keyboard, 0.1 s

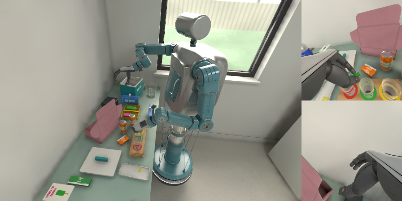R -193 462 889, -36 90 -25, -93 -33 17, 66, tips 15 6 124, 21 88 125, 4 87 126. L -55 672 627, -17 91 38, 91 0 41, 2, tips 16 -35 124, 16 -59 125, 7 -45 64. Base. Camera 837, 2 57 82, 100 -4 0

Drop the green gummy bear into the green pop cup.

L> d1 w7 q2 x2
